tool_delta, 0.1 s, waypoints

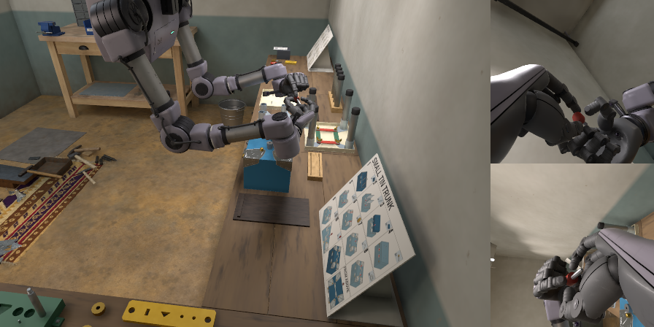R 171 435 1065, -25 -40 88, 88 30 38, 15, tips 15 25 109, 23 67 110, 5 43 74, -11 40 66, -27 38 59. L 174 431 1066, 18 27 -95, -5 96 27, 3, tips 14 -34 124, 21 -59 125, 5 -45 63, -12 -43 56, -28 -40 51. Base. Camera 1623, 0 55 84, 100 0 0

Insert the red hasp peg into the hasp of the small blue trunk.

R500499459500499500501t500500500i500500500m500500500r500500500l500500500 L500500491501501500498t502489497i499511496m500500500r500501500l500500500
